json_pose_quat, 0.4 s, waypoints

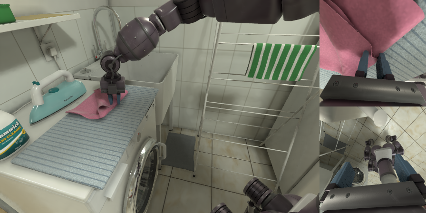R 453 73 1070, 0 0 -100, 0 -100 0, 94. L -345 716 887, -8 3 -100, 93 -35 -9, 22. Camera -451 108 1260, 39 72 -58, 87 -49 -2
{"right": {"position": [0.453, 0.073, 1.070], "rotation": [0.000, -1.000, 0.000, 0.000], "gripper": 0.094}, "left": {"position": [-0.345, 0.716, 0.887], "rotation": [0.035, -0.821, -0.569, 0.026], "gripper": 0.022}}

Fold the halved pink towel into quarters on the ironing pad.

{"left": {"position": [-0.352, 0.719, 0.888], "rotation": [0.026, -0.819, -0.572, 0.020], "gripper": 0.008}}
